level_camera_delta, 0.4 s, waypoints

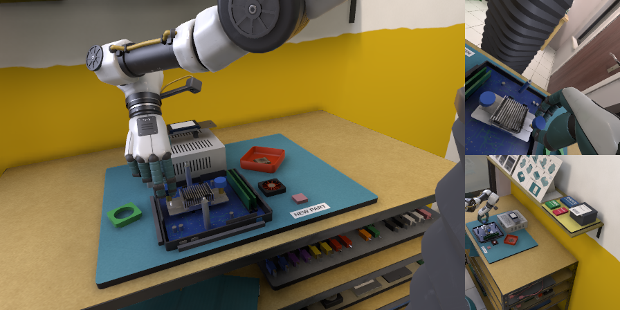R -146 278 472, 0 100 0, 25 0 -97, 17, tips 15 30 125, 25 62 126, 6 62 125, -10 43 56, -22 42 51. Base. Camera 356, -3 42 91, 100 7 0

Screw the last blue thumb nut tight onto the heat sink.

R501496500500500500486t503516496i498490497m501495498r500500500l501499500 B500500500
